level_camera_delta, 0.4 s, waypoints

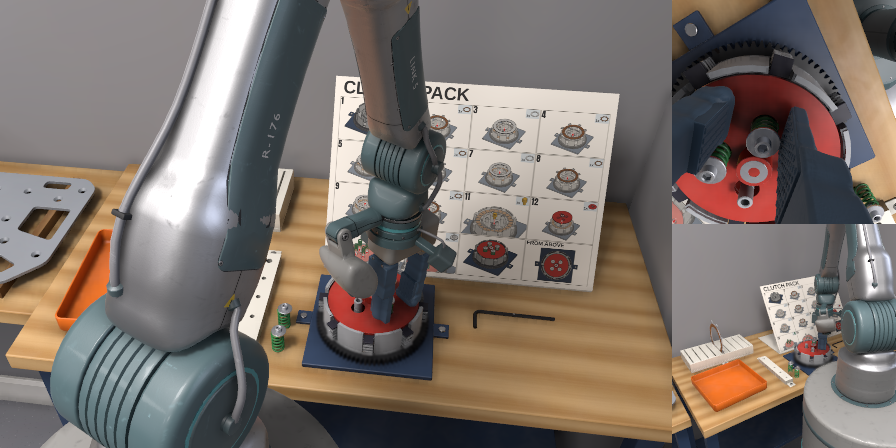R 66 680 635, -5 100 -4, -80 -6 -60, 34. Camera 754, 0 64 77, 100 0 0

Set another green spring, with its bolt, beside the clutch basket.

R502504500500500500481
